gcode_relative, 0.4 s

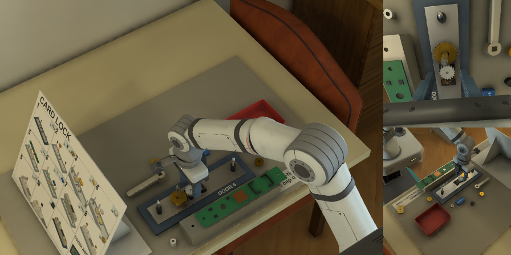R 543 229 855, 0 0 -100, 99 12 0, 48. Camera -289 591 2261, 56 -25 -79, -45 -89 -3

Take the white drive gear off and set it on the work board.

G91 G1 X0.3 Y0.2 Z-14.4
